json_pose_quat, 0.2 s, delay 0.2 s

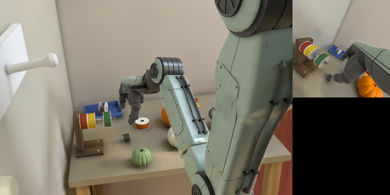R 643 -93 106, 27 13 -95, 95 -18 24, 37, tips 20 17 149, 19 95 150, 8 52 89, -13 49 79. Camera -188 354 613, 76 -48 -44, -55 -83 -5
{"arm": {"position": [0.643, -0.093, 0.106], "rotation": [0.036, 0.754, 0.639, 0.147], "gripper": 0.037, "thumb": [0.020, 0.017, 0.149], "index": [0.019, 0.095, 0.150], "middle": [0.008, 0.052, 0.089], "ring": [-0.013, 0.049, 0.079]}}

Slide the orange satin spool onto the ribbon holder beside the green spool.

{"arm": {"position": [0.657, -0.108, 0.092], "rotation": [0.109, 0.737, 0.666, 0.023], "gripper": 0.038}}
